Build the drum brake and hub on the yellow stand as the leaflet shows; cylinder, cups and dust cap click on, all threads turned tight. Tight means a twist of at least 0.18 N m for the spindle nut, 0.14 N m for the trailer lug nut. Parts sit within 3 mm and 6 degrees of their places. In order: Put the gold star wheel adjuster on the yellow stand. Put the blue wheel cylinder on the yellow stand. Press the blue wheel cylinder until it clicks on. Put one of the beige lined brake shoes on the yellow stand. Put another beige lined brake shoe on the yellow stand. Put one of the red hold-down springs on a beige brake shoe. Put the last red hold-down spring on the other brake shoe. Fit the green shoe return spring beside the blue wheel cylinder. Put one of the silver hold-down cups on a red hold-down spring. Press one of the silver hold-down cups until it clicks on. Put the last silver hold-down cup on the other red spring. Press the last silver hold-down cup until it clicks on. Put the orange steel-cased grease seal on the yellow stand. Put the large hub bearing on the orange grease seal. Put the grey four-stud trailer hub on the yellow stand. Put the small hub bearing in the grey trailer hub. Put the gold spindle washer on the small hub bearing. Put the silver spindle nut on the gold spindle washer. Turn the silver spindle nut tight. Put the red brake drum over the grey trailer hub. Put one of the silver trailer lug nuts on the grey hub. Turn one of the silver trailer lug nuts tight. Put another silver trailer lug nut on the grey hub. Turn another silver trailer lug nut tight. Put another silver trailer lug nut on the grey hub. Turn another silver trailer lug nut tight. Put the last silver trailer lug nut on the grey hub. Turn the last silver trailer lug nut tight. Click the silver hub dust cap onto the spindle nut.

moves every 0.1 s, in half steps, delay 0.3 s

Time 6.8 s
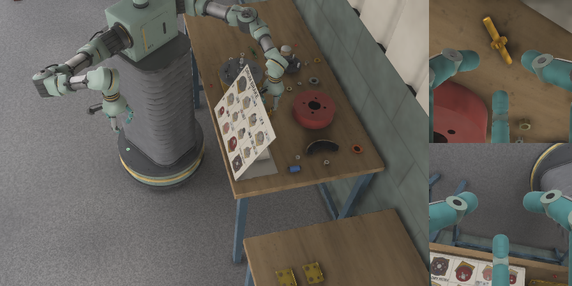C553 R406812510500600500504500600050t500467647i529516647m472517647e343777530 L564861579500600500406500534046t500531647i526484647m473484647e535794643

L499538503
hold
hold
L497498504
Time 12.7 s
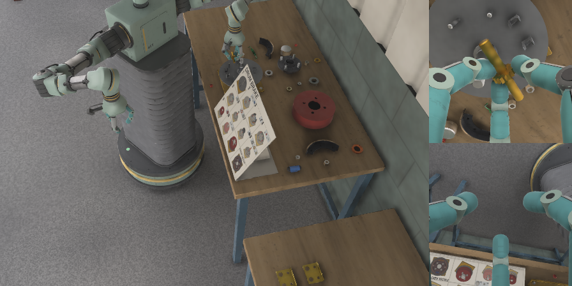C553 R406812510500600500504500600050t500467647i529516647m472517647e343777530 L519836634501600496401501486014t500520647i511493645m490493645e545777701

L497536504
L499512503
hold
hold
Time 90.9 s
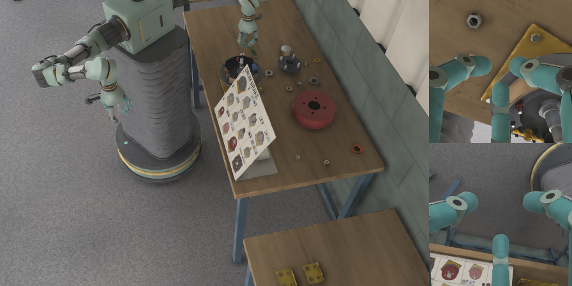C553 R402812523500600500504500600050t500467647i529516647m472517647e339777543 L540849677500600500597500476022t500519646i516491646m483491646e531792748

L530528559502456499500
L529528557500456500500
L529528557500456500500
L528528556500458500500
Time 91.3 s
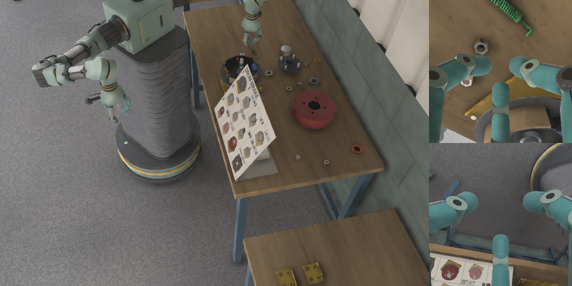C553 R402812523500600500504500600050t500467647i529516647m472517647e339777543 L545854685499600500600501499022t500519646i516491646m483491646e528794754

L522522545500466500500
L512512526
hold
L499498503501498497500
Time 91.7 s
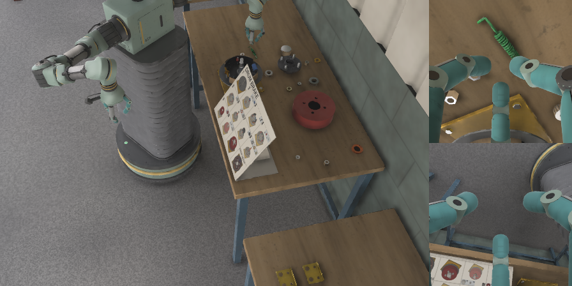C553 R402812523500600500504500600050t500467647i529516647m472517647e339777543 L550860696499600500596501527022t500519646i516491646m483491646e522796761

hold
hold
L492514486t500505500i504497500m496497500
L489532472
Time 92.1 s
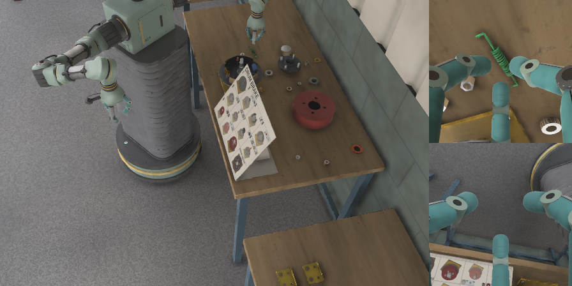C553 R402812523500600500504500600050t500467647i529516647m472517647e339777543 L552861698499600500594501533022t500519646i516491646m483491646e522796762

L485554465
L487564468e527506470
L490562478e520506473
L494552489
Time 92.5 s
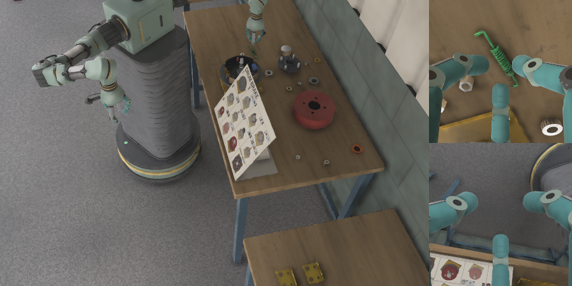C553 R402812523500600500504500600050t500467647i529516647m472517647e339777543 L551865695500600500594500533030t500523646i519488646m480489646e524797759

L496532497
hold
L498502501
hold
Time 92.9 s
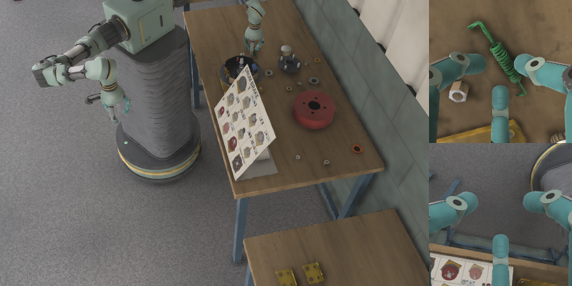C553 R402812523500600500504500600050t500467647i529516647m472517647e339777543 L549874692500600500594500533031t500524646i520488646m479488646e526798756

hold
Lt500500501
hold
L497498499
hold
Lt500501500
hold
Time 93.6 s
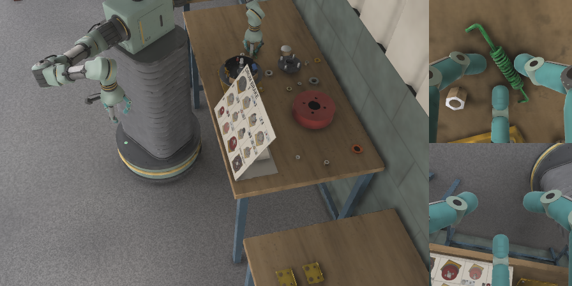C553 R402812523500600500504500600050t500467647i529516647m472517647e339777543 L549876691500600500594500533031t500524647i520488646m479488646e526798756

hold
Lt500495500i497502500m504502500
hold
Lt500495500i497502500m504502500
Lt500495500i497502500m504502500
Lt500495500i497502500m504502500
